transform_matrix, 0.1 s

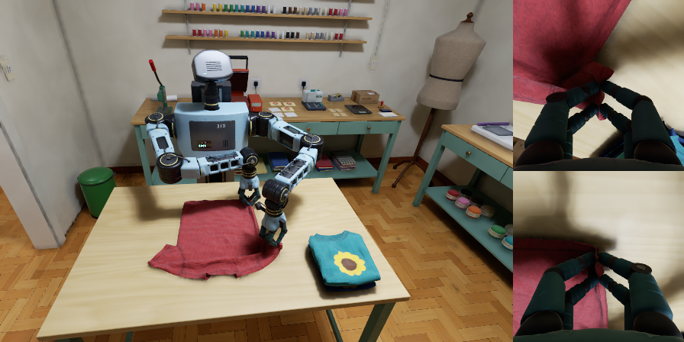R 280 150 29, 1 3 -100, 1 100 3, 0, tips 19 -10 129, 19 6 129, -19 8 129, -19 -7 129. L 539 205 46, 0 3 -100, -57 82 3, 0, tips 19 10 130, 19 -5 129, -19 -7 129, -19 8 129. Base. Camera 1242 20 788, -84 14 -53, 14 99 4
right matrix: -1.000 0.007 0.006 0.280 0.008 0.999 0.034 0.150 -0.005 0.034 -0.999 0.029; gripper: 0.000; thumb: 0.019 -0.010 0.129; index: 0.019 0.006 0.129; middle: -0.019 0.008 0.129; ring: -0.019 -0.007 0.129
left matrix: -0.821 -0.571 -0.003 0.539 -0.571 0.820 0.031 0.205 -0.015 0.027 -1.000 0.046; gripper: 0.000; thumb: 0.019 0.010 0.130; index: 0.019 -0.005 0.129; middle: -0.019 -0.007 0.129; ring: -0.019 0.008 0.129
base: 0.000 0.000 0.000

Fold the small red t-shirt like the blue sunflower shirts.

right matrix: -1.000 0.007 0.015 0.280 0.008 0.997 0.079 0.139 -0.014 0.079 -0.997 0.039; thumb: 0.019 0.012 0.116; index: 0.019 -0.026 0.105; middle: -0.019 -0.026 0.104; ring: -0.019 0.026 0.105
left matrix: -0.884 -0.467 -0.005 0.539 -0.466 0.882 0.074 0.183 -0.030 0.068 -0.997 0.066; thumb: 0.019 -0.014 0.116; index: 0.019 0.027 0.105; middle: -0.019 0.026 0.105; ring: -0.019 -0.026 0.104
